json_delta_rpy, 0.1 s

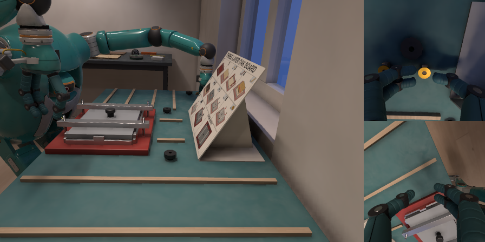R 469 -380 982, 0 -1 -100, -100 5 0, 36, tips 0 -27 145, 12 26 147, -12 26 147. L 660 292 839, 1 -1 -100, 38 -92 1, 26, tips 0 22 129, 12 -21 131, -12 -21 130. Base. Camera 927 -777 1178, -31 88 -36, 94 34 4

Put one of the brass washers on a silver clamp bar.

{"right": {"grip": 0.29}, "left": {"position": {"x": 0.4, "y": 0.0, "z": -1.5}}}
